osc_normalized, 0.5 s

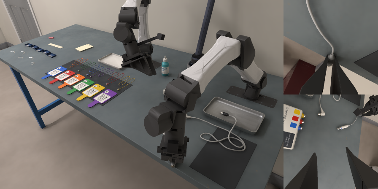R 353 -20 962, 22 57 -79, 82 33 46, 60. L 555 216 813, 29 15 -94, -46 89 0, 11. Camera 912 436 1387, -59 -55 -59, -64 76 -7

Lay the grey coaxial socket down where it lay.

[0.000, 0.000, 0.000, 0.000, 0.000, 0.000, -0.60, -0.031, 0.002, 0.015, -0.009, 0.023, 0.133, 0.82]
